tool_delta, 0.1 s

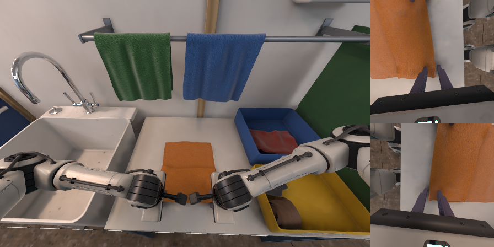R 109 560 133, 1 99 17, 3 -17 98, 32. L -91 560 138, 1 98 17, -3 17 -98, 32. Base. Head 0 45. Camera 1358, 0 71 71, 100 0 0

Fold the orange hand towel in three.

R500502500500500500496 L500498500500500500496 B500500500 E501500
